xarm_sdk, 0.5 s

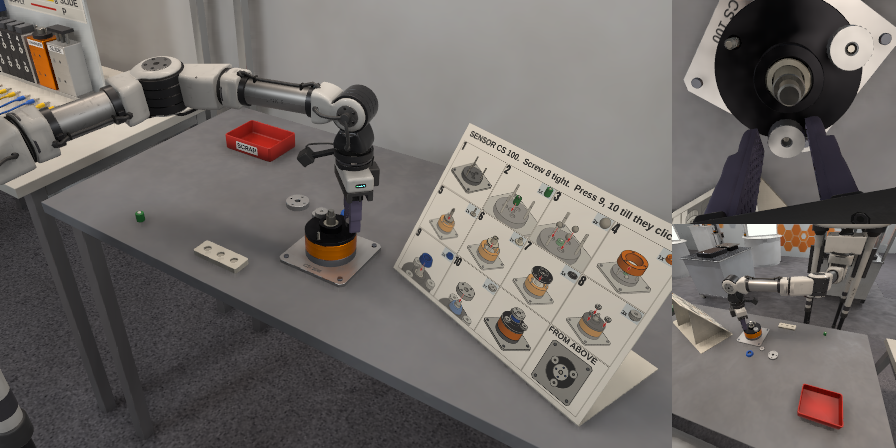R 691 -439 85, 0 0 -100, 70 71 0, 32. Base. Camera -76 -909 693, 69 46 -57, 55 -83 0
arm.set_servo_cartesian([690.7, -438.5, 85.4, -180.0, 0.0, 135.2])
arm.set_gripper_position(248)
base.move(0.0, 0.0, 0.0)

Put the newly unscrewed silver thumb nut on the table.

arm.set_servo_cartesian([690.7, -438.5, 89.7, -180.0, 0.0, 135.3])
arm.set_gripper_position(125)
base.move(0.1, 0.0, 0.0)
